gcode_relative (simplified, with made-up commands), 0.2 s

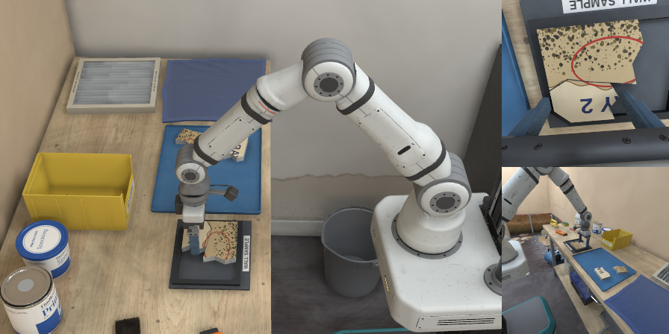R 604 -42 34, 0 0 -100, 7 100 0, 98. Base. Camera 539 1018 1237, -4 -73 -68, -100 5 1

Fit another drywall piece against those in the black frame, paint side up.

G91 G1 X-1.1 Y-2.9 Z19.7 A0.0 B-0.4 C0.5 S98.5
